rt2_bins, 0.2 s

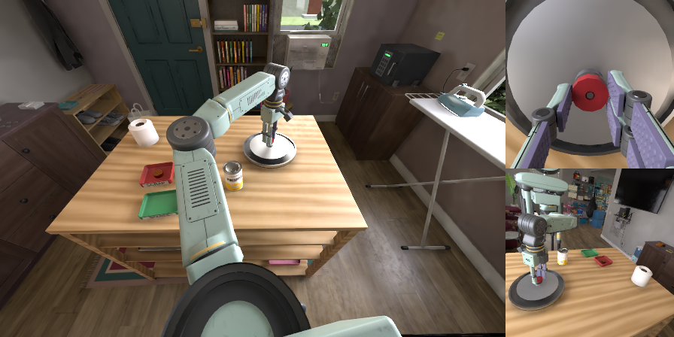R 816 -206 74, 0 0 -100, -62 79 0, 33. Base. Camera 234 -15 521, 67 -13 -73, -19 -98 0

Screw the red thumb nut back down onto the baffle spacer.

0 128 128 128 128 128 87 204 128 128 128
